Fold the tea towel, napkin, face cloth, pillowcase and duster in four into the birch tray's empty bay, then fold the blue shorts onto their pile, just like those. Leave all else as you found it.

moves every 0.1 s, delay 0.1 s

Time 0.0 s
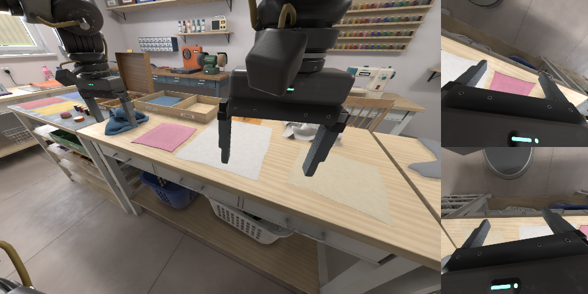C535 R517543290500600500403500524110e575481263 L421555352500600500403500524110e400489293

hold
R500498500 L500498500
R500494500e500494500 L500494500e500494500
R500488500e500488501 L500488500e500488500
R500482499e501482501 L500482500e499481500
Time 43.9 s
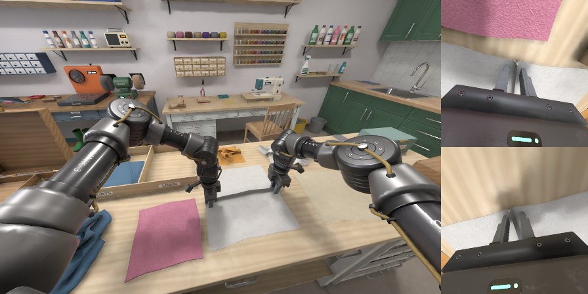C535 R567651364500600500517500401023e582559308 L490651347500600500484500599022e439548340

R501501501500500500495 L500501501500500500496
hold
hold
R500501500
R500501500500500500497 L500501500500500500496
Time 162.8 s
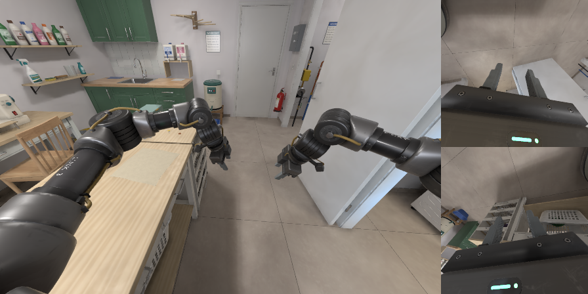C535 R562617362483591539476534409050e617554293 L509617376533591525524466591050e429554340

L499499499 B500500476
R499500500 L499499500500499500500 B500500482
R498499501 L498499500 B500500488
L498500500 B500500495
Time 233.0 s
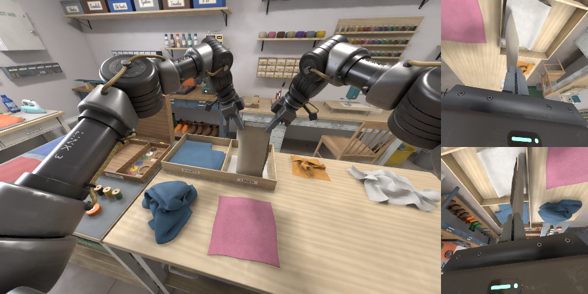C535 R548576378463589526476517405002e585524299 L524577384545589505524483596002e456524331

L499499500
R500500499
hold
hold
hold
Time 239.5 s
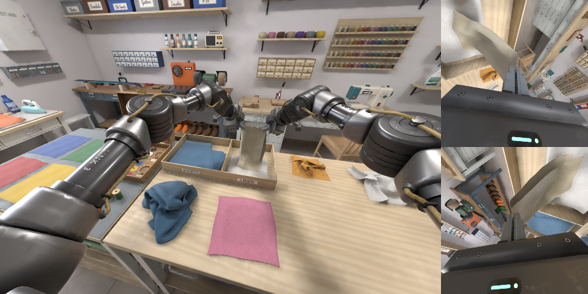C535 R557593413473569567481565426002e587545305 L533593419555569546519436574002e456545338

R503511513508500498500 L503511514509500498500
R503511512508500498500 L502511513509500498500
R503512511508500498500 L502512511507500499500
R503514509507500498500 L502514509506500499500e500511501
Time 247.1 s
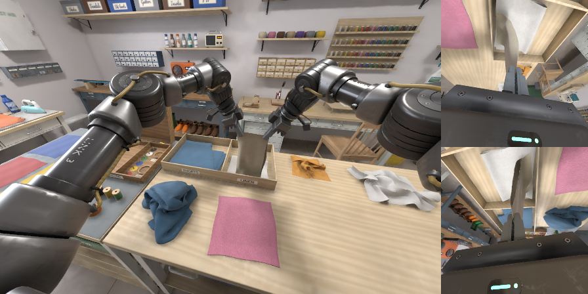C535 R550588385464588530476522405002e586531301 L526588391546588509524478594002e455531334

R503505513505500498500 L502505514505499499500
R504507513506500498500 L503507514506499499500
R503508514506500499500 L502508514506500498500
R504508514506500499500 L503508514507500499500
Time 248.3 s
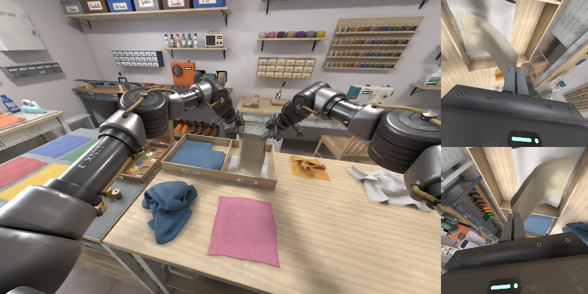C535 R554598400469581551479546414002e588541303 L530598407551581530522454586002e455541337

R503510510507500499500 L502510510507500498500
R503510510507500498500 L502511511507500498500
R503511511507500498500 L502511511507500499500
R503512510507500498500 L502511510507500499500
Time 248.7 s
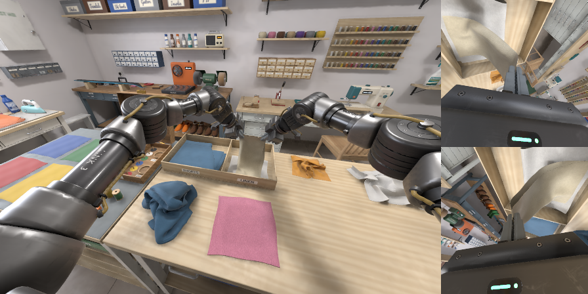C535 R555602405471576558480554419002e591545304 L531603411553576537520446582002e452545338

R502514508506500499500 L502513508506500499500
R502515506504500499500 L501515506505499499500
R502516504504500499500 L500517504504500499500
R501516504504500499500 L500516504504500499500
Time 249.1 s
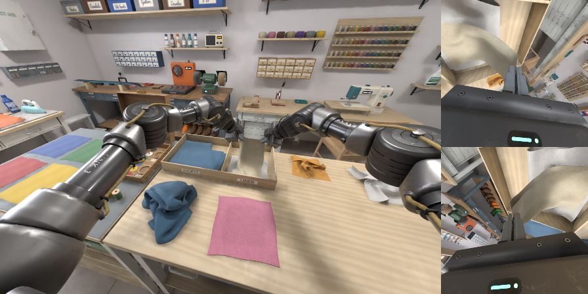C535 R556608408472572563481560422002e593550304 L532608414554572543519440577002e451550339

R501516504504500499500 L500516504503500499500
R501515503503500499500 L501515504503499499500
R501510502e500503500 L501510502
Re499498500 L500504501501500500500
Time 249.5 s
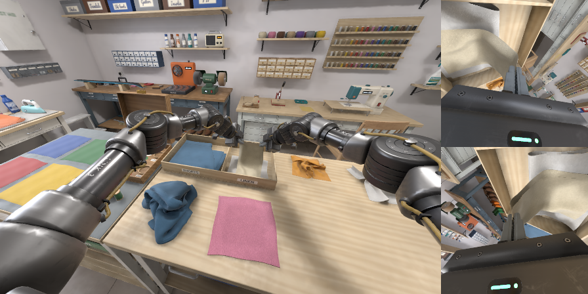C535 R556614409473570566482564425002e594555304 L532615415555570546518436575002e450556339

hold
hold
hold
hold
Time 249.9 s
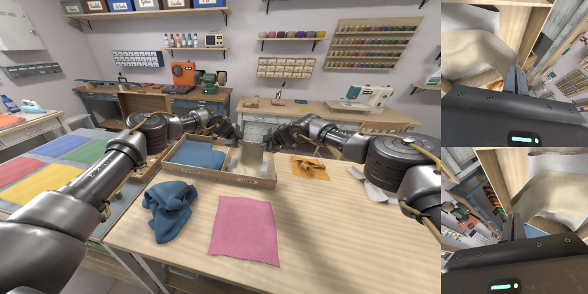C535 R556615409473570566482564425002e594555304 L532615416555570546519436575002e450556340

hold
R500506496 L499506495
R500513491499501500500 L499513491499500500500e493503501
R499518489498500500500 L498518489
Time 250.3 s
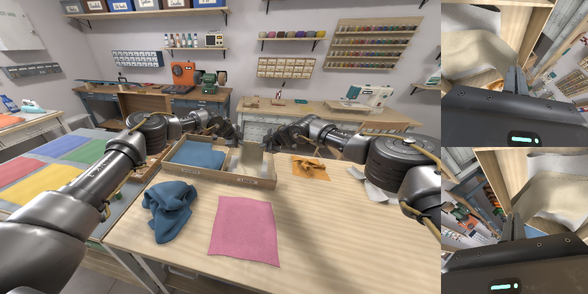C535 R556616409473570566482564425002e594555304 L532616414555570546519436575002e450557340

R499517489498500500500 L498518490498500501500
R499518489 L498519490
R499517489498500501500 L498517490498500501500
R499515489497500501500 L498515489497500501500
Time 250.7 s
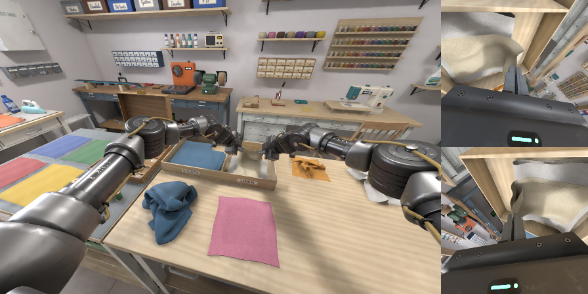C535 R555625404473571564481562424002e598560303 L531625410555571544519438576002e447561340

R498511489495500501500 L497512489495500501500
R498510489494500501500 L497510489494500502500
R498511489493500501500 L497510489494500502500
R498511489494500501500 L497511489494499502500
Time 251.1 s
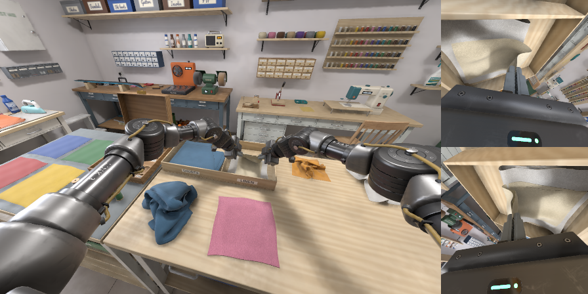C535 R555629400471575560480556420002e598561303 L530629406554575539520444580002e446562340

R498511489494500501500 L497511489494499502500
R498511489494500502500 L497510489494500502500
R498510489493501502500 L497510489494500501500
R498509490494500501500 L497509490494500501500
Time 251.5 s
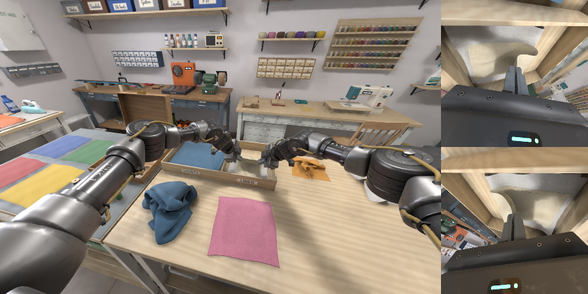C535 R553634396469579553479549415002e598562303 L529633402552579533521451585002e447563340

R498507490495500501500 L497508491494500501500
R498507490495500501500 L497507491495500502500
R499507490495500501500 L498507491495500502500
R499507491495500501500 L498507490495500502500
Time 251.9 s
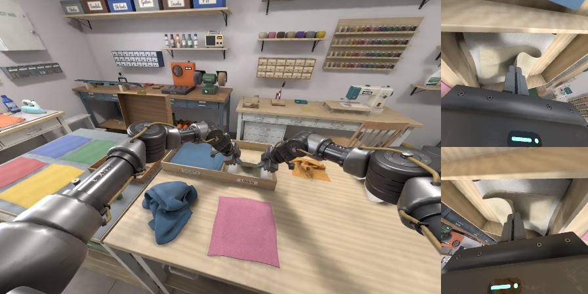C535 R552637391468582547478542412002e598563303 L528637398550582526522459588002e447564340

R498507491495500501500 L497507491495500501500
R498507491495500501500 L497507491495500501500
R498506491495500500500 L497506491495500501500
R499504494496500500500 L498504494
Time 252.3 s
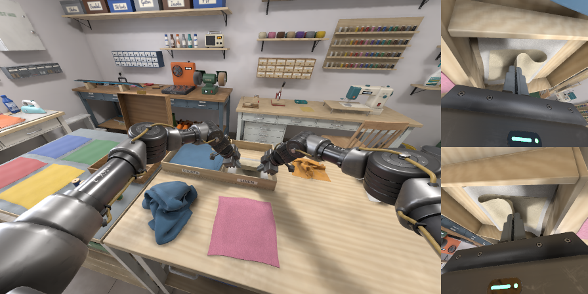C535 R552640388466584542477536410002e598564303 L527640395549584521522464591002e448565340

L499502497499500501500
R500500499
L500500500
hold
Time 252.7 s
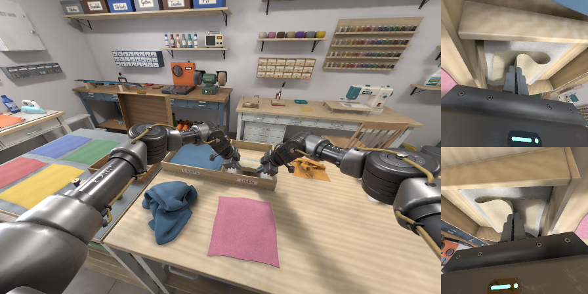C535 R551640387466585540477534409002e597564303 L527641393549585519523466591002e448565340

R500500498 L499500499
R499502496 L499502496
R499504494 L498504494
R499505493 L498505493
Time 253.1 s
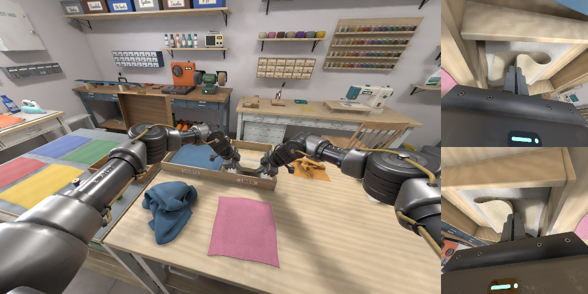C535 R551641386466585540477534409002e597564303 L527641393548585520523466591002e447565340

R499504493 L498504493e495499502
R499504493 L498504494
R499503494 L498503495
hold
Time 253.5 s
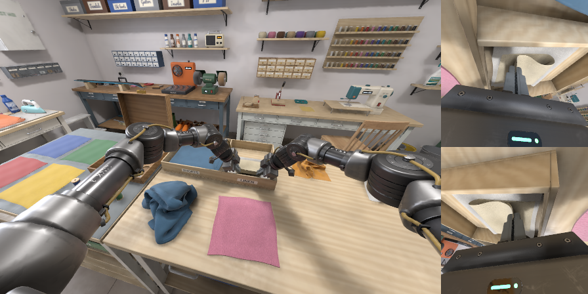C535 R550642384466585540477534409002e600565302 L526642390549585520523466591002e445565340

hold
hold
R500500498500500500510 L499500498499500500510
R500499496499500500512 L499499496499500501512
R499498495498500500500 L498498495499500501500
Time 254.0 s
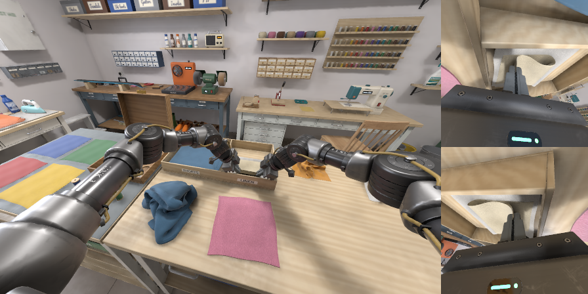C535 R550643383466585540477534409004e600565302 L526643390549585519523466591002e444565340

R498497495498500500508 L500497495499500501510
R498499495498500501500 L499498495498500500500
R499498495 L499498494498500500500
R500493495498500501500 L499493495498500500500
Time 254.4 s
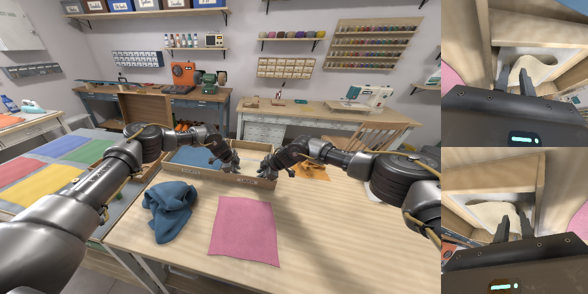C535 R550642381466586538477532408022e601564302 L526642388548586518523468592022e444565340

R500486495498500500500 L499486496498500501500
R500482496498500500500 L498482496497500501500
R500482495497500500503 L497483495497500501503
R500483495497500501500 L497483496
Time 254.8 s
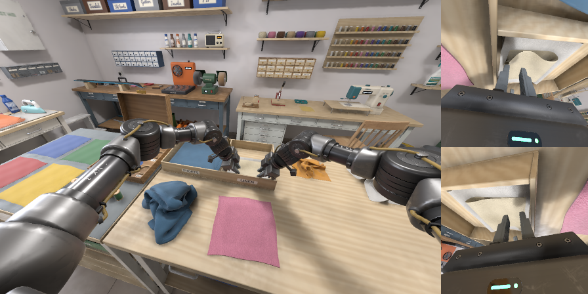C535 R550638380465587536477529407022e602562301 L525638386547587515523471593022e443562340

R500483494497500500512 L497482496498500501510
R502480489497500498500 L493480491497500503500
R503477483496501496508e505477496 L490477486498499505508
R505477479495501495500e505474495 L486477483498499506500
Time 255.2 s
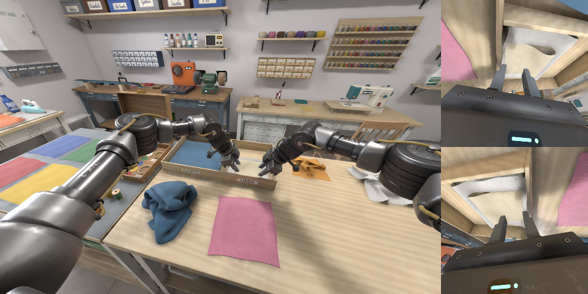C535 R550630377466588532477525406034e603556300 L523631384545588512523475594034e442557340

R505476478495501495509 L486476483498499507509
R506476479495501495500 L485477484498499507500
R506477479495502495509 L486477483498499507509e497475496
R506477479495502494500 L486477483498499507500e496474495
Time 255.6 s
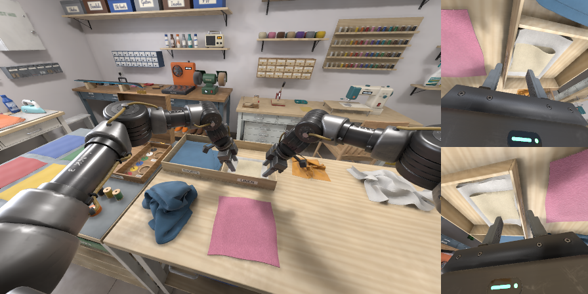C535 R552621369472592527477521405051e605547299 L518621378537592511524479595051e439548340

R504478479496501495500 L487477484498499506500
R503485486497500497500 L491485489499499504500
L496494496
hold
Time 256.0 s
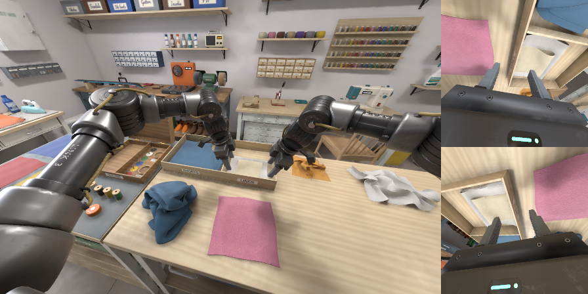C535 R554613361478595523476518405060e606539297 L513613372530595510524482596060e437540338

hold
hold
R497500497499493497503 L495501483500507503503
R494502495498486494505 L490502468500514506505
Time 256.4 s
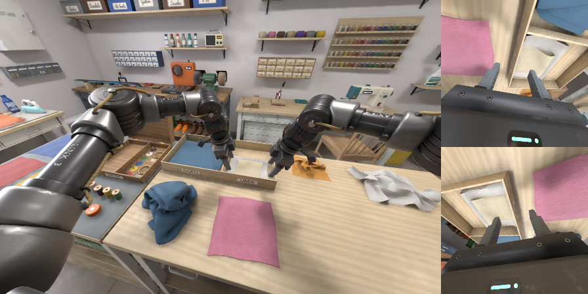C535 R554613361478595522476517404060e605539296 L513613371529595510524483596060e437539337

R493503495497482493500 L487503460501518508500
R493504495497482493500 L486504460500518508507
R494504495497482493500 L488505460500518508500
R494505495497482493505 L488504459500518508503
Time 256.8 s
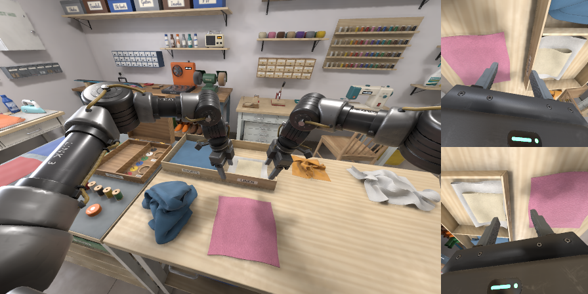C535 R551614359483598513502514401065e596536300 L508615356521598504548486587067e435536337

R494504495497482493500 L489504459500519508500e503486496
R494504495497482493500 L488504460500519508500e507478493
R494503494497482493500 L487504460500518508500e508479493
R494504494497482493505 L487503459500518508505
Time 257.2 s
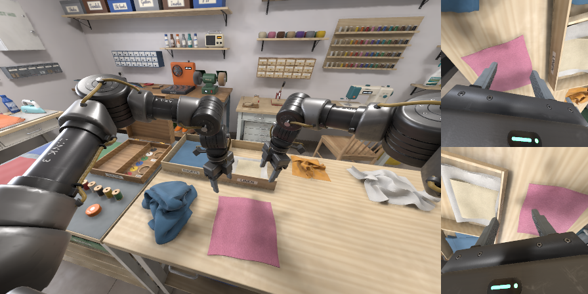C535 R549616357490599507525509404070e589535302 L503616342512599502567491574070e436532336

R494504495497482492500 L488504459499518508500
R494504496497482493500 L490505462499518507500
R491507495498482495500 L499507469500517505500
R489511495499483498503e488499501 L509510477500516502503
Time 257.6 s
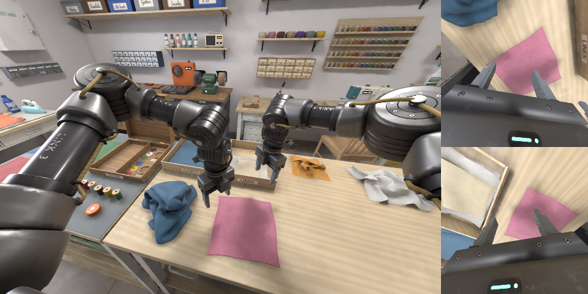C535 R547617356499600501549501413075e579533303 L498618326502600500584499555075e440528334

R488513495500483500500 L516512482500515501500
R488512497500482500500 L518513484499514500500
R488512496500482500500 L518513484499514500500
R487512496500482500500 L516512484500514500503
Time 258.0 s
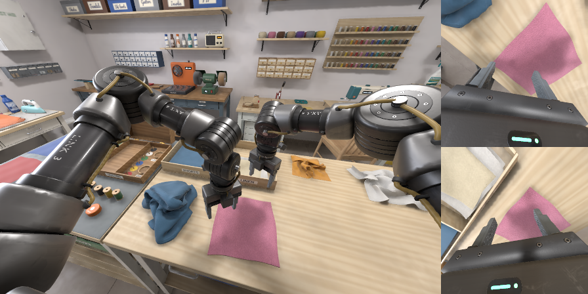C535 R542622354500600500568500427078e574533304 L503622318500600500593500536078e449529334

R487513496500483500500 L516512484500515500500
R487513496500482500504 L517512483500515500500
R488512496500483501500 L517512484500514500500
R488512496500482501505 L517512484500514500500e526506495
